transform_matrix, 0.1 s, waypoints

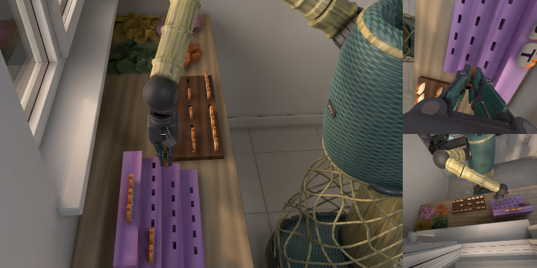R 688 57 159, -1 -1 -100, 100 -3 -1, 7. Camera 669 877 1026, -7 -72 -69, -100 9 1
matrix: 0.031 0.999 -0.007 0.688 0.999 -0.031 -0.013 0.057 -0.014 -0.007 -1.000 0.159; gripper: 0.007

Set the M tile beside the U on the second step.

matrix: 0.028 1.000 0.001 0.707 1.000 -0.028 -0.007 0.133 -0.007 0.001 -1.000 0.163; gripper: 0.000
